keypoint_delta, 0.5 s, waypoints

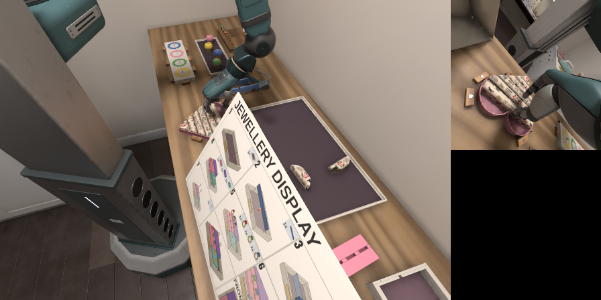R -38 471 514, -6 99 14, -96 -2 -29, 15, tips 15 26 125, 14 69 126, 7 44 64. Base. Camera 1396, -2 80 60, 100 2 0

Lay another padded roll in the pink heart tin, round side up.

R500473500495500499504500501t500501499i501498499m499500508 B500500500
